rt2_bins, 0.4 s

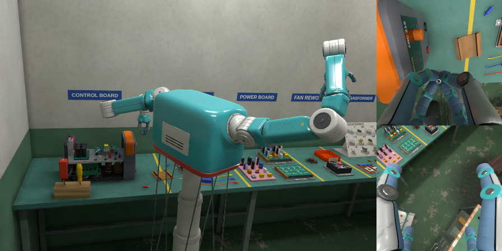R 329 -453 792, 67 9 -74, -31 -87 -38, 126, tips 0 -73 123, 72 0 123, 0 72 123, -72 0 123. L 97 590 302, 0 0 -100, 95 30 0, 6, tips 0 9 123, 10 0 124, 0 -11 124, -10 0 123. Base. Camera -954 -1001 1011, 63 70 -32, 76 -65 8

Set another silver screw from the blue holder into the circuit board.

0 128 128 128 128 128 128 0 128 128 128 128 128 128 128 128 128 128 128 128 73 176 146 128 128 131 255 128 128 128 128 128 128 128 128 128 128 128 128 128 128 128
